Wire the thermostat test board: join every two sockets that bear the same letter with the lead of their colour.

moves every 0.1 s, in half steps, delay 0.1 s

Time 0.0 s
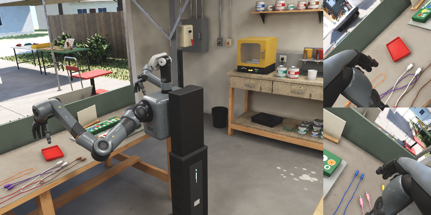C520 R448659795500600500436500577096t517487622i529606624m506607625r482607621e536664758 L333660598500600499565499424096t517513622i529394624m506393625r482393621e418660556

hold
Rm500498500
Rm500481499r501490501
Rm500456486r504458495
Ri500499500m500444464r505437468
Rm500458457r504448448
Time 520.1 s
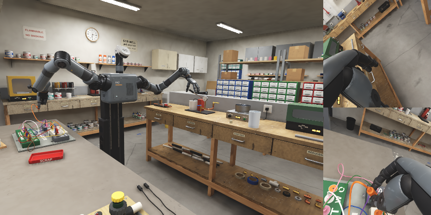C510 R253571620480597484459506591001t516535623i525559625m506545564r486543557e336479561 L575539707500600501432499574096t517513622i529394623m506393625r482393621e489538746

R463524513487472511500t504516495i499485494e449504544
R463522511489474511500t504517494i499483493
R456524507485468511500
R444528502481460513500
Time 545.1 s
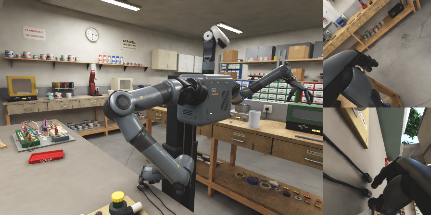C510 R485621441474572564403479484009t517529623i525565625m506544575r487540567e463529407 L723539548500600501432499573096t517513622i529394623m506393625r482393621e637539586

R500510500
R500512500
R500512500
R500512500
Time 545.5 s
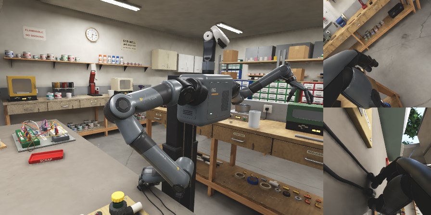C510 R485624441474572564403479484009t516529623i525565625m506544575r487540567e463531407 L723539548500600501432499573096t517513622i529394623m506393625r482393621e637539586

R500498500
Rt502498501
hold
hold
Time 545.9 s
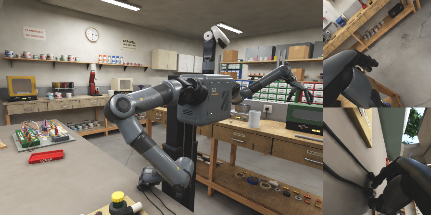C510 R485623441474572564403479484009t516529623i525564625m506544575r487540567e463531407 L723539548500600501432499573096t517513622i529394623m506393625r482393621e637539586

hold
hold
hold
hold
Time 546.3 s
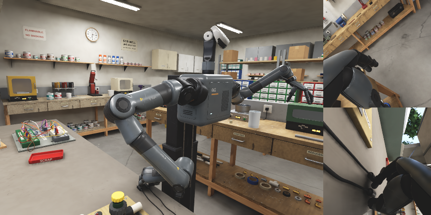C510 R485623441474572564403479484009t517529624i525564625m506544575r487540567e463531407 L723539548500600501432499573096t517513622i529394623m506393625r482393621e637539586

hold
hold
hold
R502508496t501504500i500496500
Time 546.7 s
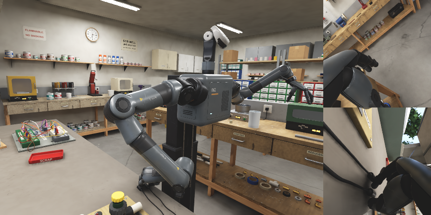C510 R485623441474572564403479484009t517529624i525564625m506544575r487540567e463531407 L723539548500600501432499573096t517513622i529394623m506393625r482393621e637539586

R502514494t500505500i499494500
R502514496t501505500
R500514498t502505500i499493499
Rt502505500i499492499
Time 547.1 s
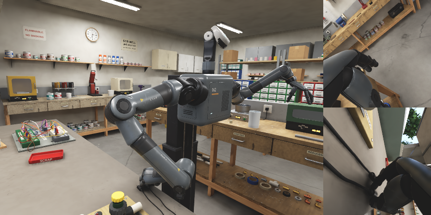C510 R486624441473572564404478484004t515533624i525562626m506544575r487540567e463532407 L724539548500600501432499573096t517513622i529394623m506393625r482393621e637539586

R498514498t502501500i499491499
Rt502506498i499490497m500500499r500500499
Rt503513495i499484493m500500497r500500497
Rt504519493i499479490
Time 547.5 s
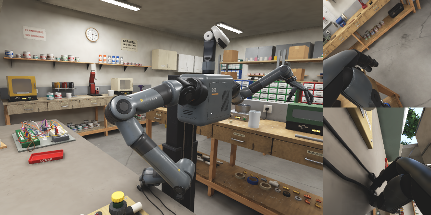C510 R486624441473571564404477484001t515534624i525560626m506544575r487540566e463533407 L723539548500600501432499573096t517513622i529394623m506393625r482393621e637539586

R500510498m500500497r500500497
R500488498m500500497r500500497
R496462498498500496500m500500497r500500497
R476442506492508497500t504514495i499483493m500500497r500500497
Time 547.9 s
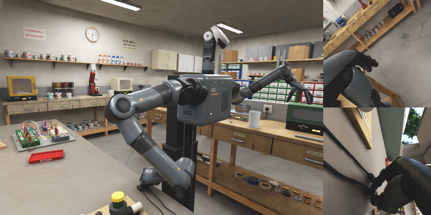C510 R486622440474572564404479485000t514536623i525559625m506544570r487540562e463531407 L723539548500600501432499573096t517513622i529394623m506393625r482393621e637539586

R459436509482518497500t504513496i499484494m500500497r500500497
R449438512478524496500t504514495i498483493m500500497
R441450514474528496500t504516494i498481492m500500497r500501497
R433462513471530494500t504517494i498480492m500500497e625360457
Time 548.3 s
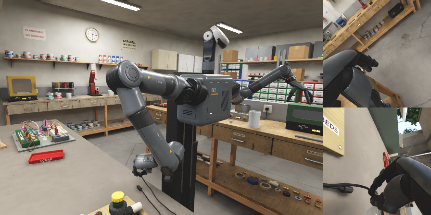C510 R477610442484581556402480500000t514536623i525559625m506544567r487540559e468504401 L723539548500600501432499573096t517513622i529394623m506393625r482393621e637539586

R425464514468534496500
R415458516462538499500t505517494m500501498r500501499
R407454519456542501500
R403454521454544505500
